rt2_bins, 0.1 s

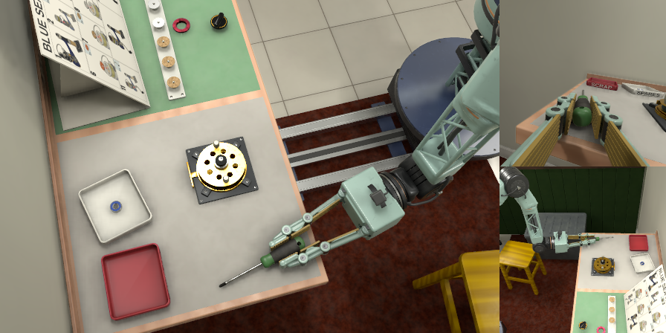R 886 495 19, 97 22 -8, 22 -98 0, 29. Camera 1052 715 1050, -13 -37 -92, -96 27 3

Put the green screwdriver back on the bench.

0 128 128 128 128 128 128 188
